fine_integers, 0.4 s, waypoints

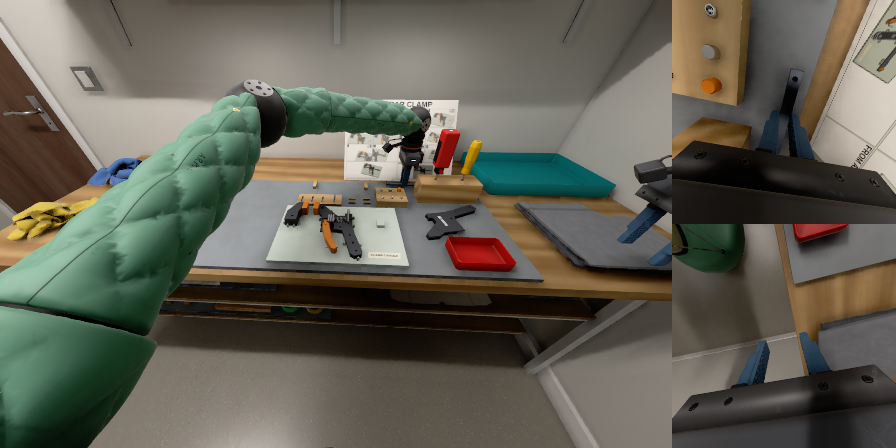R 453 -522 154, 0 0 -100, 100 0 0, 43. L 908 -211 31, 0 0 -100, 100 0 0, 15. Base. Head 3 38. Camera 147 -2 435, 78 5 -63, 5 -100 -1
45341,-52190,15367,-22202,-22185,25,4336,90753,-21140,3143,-22216,-22177,33,1455,0,0,0,549,6719

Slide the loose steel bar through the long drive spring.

45302,-52177,15397,-22206,-22192,19,4336,90694,-16951,7613,-22251,-22205,-56,27,0,2,-2,549,6719
